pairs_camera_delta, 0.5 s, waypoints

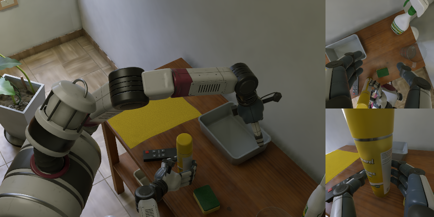R 78 201 1541, 57 -41 72, 81 41 -42, 50, tips 0 -36 145, 23 30 147, 0 32 147, -23 31 147. L 296 67 1342, 33 63 70, 7 73 -68, 81, tips 0 50 145, 23 -48 147, 0 -48 147, -23 -48 147. Camera 1369, -3 -69 -73

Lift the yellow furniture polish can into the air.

R: position x=+166 y=-10 z=-55 rotation rx=+0.1 ry=+4.9 rz=+5.5 grip=-15 thumb thumb_x=+0 thumb_y=+42 thumb_z=-18 index index_x=+0 index_y=-27 index_z=-9 middle middle_x=+0 middle_y=-26 middle_z=-7 ring ring_x=+0 ring_y=-26 ring_z=-7 | L: position x=+0 y=+1 z=+0 rotation rx=+0.0 ry=+0.0 rz=+0.0 grip=+1 thumb thumb_x=+0 thumb_y=+0 thumb_z=+0 index index_x=+0 index_y=+0 index_z=+0 middle middle_x=+0 middle_y=+0 middle_z=+0 ring ring_x=+0 ring_y=+0 ring_z=+0
